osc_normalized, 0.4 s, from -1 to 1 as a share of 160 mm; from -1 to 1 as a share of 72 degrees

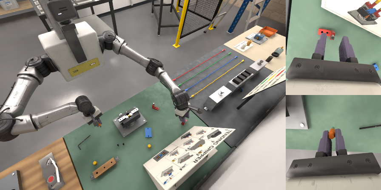R 444 -111 90, 30 6 -95, 18 -98 0, 13. L 739 348 88, 40 8 -91, 20 -98 0, 32. Base. Camera 893 -89 868, -47 34 -81, 59 81 0

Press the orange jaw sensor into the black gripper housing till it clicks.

[0.043, 0.491, 0.271, 0.000, 0.000, -0.078, 1.00, 0.000, 0.000, 0.000, 0.000, 0.000, 0.000, 0.32, 0.000, 0.000, 0.000]
